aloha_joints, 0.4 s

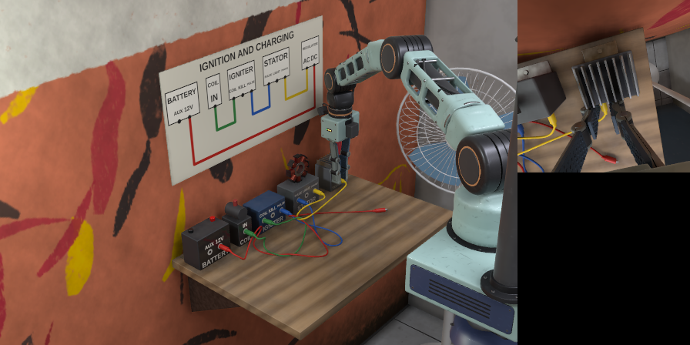R joints 30 71 5 51 -6 59 -25, 622 -308 52, 0 0 -100, 1 -100 0, 18. Torso joints 412. Base. Camera -481 1094 986, 63 -62 -46, -72 -69 -5
[0.518, 1.234, 0.090, 0.886, -0.097, 1.027, -0.445, 0.13, 0.412, 0.000, 0.000, 0.000]

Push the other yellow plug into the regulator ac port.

[0.520, 1.226, 0.089, 0.905, -0.097, 1.016, -0.445, 0.13, 0.412, 0.000, 0.000, 0.000]
